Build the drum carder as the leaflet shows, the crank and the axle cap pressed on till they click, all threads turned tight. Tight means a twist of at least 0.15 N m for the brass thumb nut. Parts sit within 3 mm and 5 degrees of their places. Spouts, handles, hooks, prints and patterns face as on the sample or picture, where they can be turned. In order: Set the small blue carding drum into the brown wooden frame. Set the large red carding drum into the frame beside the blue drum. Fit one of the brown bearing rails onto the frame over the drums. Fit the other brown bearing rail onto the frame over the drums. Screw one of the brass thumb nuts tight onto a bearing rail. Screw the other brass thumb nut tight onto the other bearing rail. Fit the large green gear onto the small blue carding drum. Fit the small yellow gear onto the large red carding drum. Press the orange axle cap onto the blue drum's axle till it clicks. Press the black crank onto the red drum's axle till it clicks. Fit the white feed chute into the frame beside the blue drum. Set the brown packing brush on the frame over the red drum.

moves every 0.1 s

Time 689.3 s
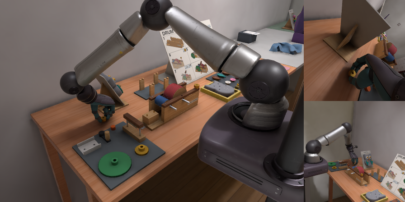C531 R453634441500600500564500577017t515530624i524564625m506562625r490540564l479539558e507530424

R514476507501497502500i499494499r500500497l501501497
R527470513503493504500t501511497m500495498r500500497
R543467521505486506500i499493498l500500498
R554466527507480508500r500500497l500500498
R561466530509475508500t501513496i499493498m499494498l500500498
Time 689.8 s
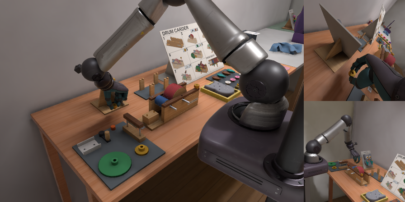C531 R467622449492600505550499587017t515531624i524564625m507562625r490540560l479540554e520513426

R564467531511472506500t502515496i499492498m499493498r500501497l500501498
R565469530512471503500t502517494i499491497m500492497l500501498
R565471531512470501500t502516495m500493497r500501498l500501498
R565472531511469498500t502517495i498490497m500492497r500501498l500501498
R565472531509468494500
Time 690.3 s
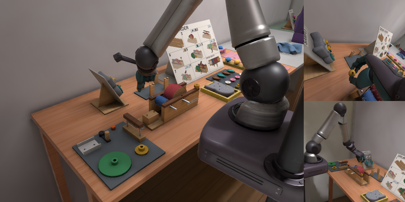C531 R493609464484597517509485598016t515531624i524564625m506561625r490542557l478542551e546491420

R565473532507468491500
R564474532504468489500r499502499
R560477531501470489500
R556480529498473489500
R552485526496476490500
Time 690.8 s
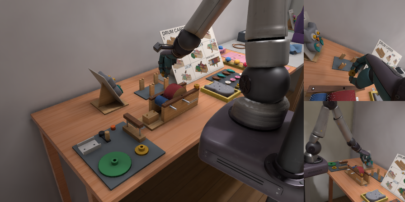C531 R516600476490598515467483593016t515531624i523564625m506561625r490543556l478542551e568481408

R547490524495480492500
R544495522495482493500
R541500522495484494500t501516495i499491497m500493497
R537514520494484495500t500512497i499493498m500495498
R531527517493485497500
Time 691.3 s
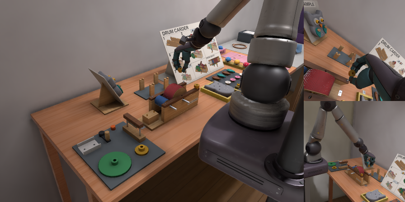C531 R535599485499600506441495581017t515531624i524564625m507561625r490543556l478542551e587483412

R520532511494488498500
R510528506497492499500t501513496
R503517501t501514496
R501507499500499500500t501513496
R500501499
